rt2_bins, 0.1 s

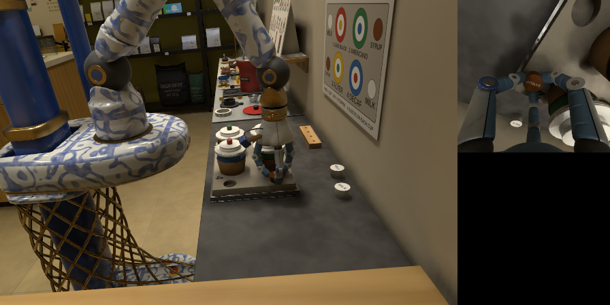R 461 -113 54, 0 -1 -100, -5 100 -1, 30, tips 0 -24 145, 20 11 146, -20 11 146. Base. Camera 369 -808 453, -3 90 -43, 100 -1 -9

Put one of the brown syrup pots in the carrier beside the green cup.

0 128 128 128 128 128 128 227 128 125 129 131 130 130 125 130 130 128 128 128
